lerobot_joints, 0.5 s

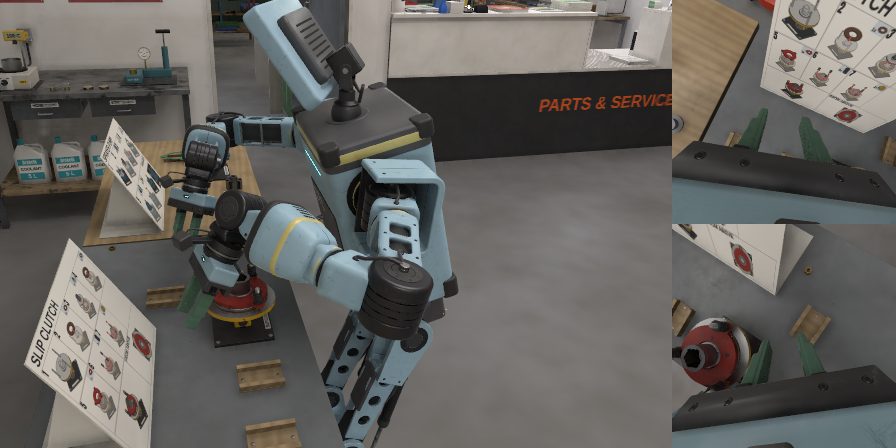R joints 98 39 -83 121 -108 74 38, 438 -72 180, 30 32 -90, 72 -70 -1, 36. L joints 109 78 -82 133 -109 86 66, 427 360 254, 51 11 -86, 20 -98 0, 45. Torso joints 489. Base. Camera 391 1246 855, -22 -87 -44, -97 24 2
{"right_j1.pos": 97.6, "right_j2.pos": 38.9, "right_j3.pos": -82.8, "right_j4.pos": 121.5, "right_j5.pos": -108.1, "right_j6.pos": 73.9, "right_j7.pos": 37.8, "right_grip.pos": 32, "left_j1.pos": 109.3, "left_j2.pos": 78.0, "left_j3.pos": -82.4, "left_j4.pos": 132.7, "left_j5.pos": -109.3, "left_j6.pos": 85.8, "left_j7.pos": 66.2, "left_grip.pos": 41, "t1.pos": 488.5, "forward.pos": 0.0, "left.pos": 0.0, "turn_left.pos": 0.0}

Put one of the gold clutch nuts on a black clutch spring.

{"right_j1.pos": 93.1, "right_j2.pos": 41.9, "right_j3.pos": -85.4, "right_j4.pos": 106.7, "right_j5.pos": -121.0, "right_j6.pos": 71.4, "right_j7.pos": 49.1, "right_grip.pos": 32, "left_j1.pos": 109.2, "left_j2.pos": 77.9, "left_j3.pos": -82.5, "left_j4.pos": 132.7, "left_j5.pos": -109.4, "left_j6.pos": 85.8, "left_j7.pos": 66.2, "left_grip.pos": 41, "t1.pos": 488.9, "forward.pos": 0.0, "left.pos": 0.0, "turn_left.pos": 0.0}
